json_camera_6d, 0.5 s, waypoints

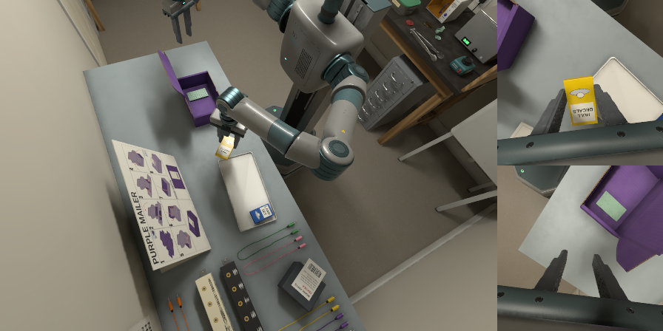R -278 -557 1008, -11 38 92, -57 73 -37, 50. L -82 -95 949, -11 38 92, 92 38 -5, 53. Base. Camera 960, 11 -38 -92
{"right": {"position": [-0.278, -0.557, 1.008], "rotation": [0.813, 0.566, -0.136, -0.572, 0.733, -0.368], "gripper": 0.050}, "left": {"position": [-0.082, -0.095, 0.949], "rotation": [0.374, -0.841, 0.392, 0.921, 0.385, -0.054], "gripper": 0.053}, "base": [0.000, 0.000, 0.000]}

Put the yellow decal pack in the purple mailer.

{"right": {"position": [-0.278, -0.557, 1.008], "rotation": [0.813, 0.566, -0.136, -0.572, 0.733, -0.369], "gripper": 0.050}, "left": {"position": [-0.149, -0.256, 1.013], "rotation": [0.856, -0.437, 0.276, 0.507, 0.816, -0.279], "gripper": 0.045}, "base": [0.000, 0.000, 0.000]}
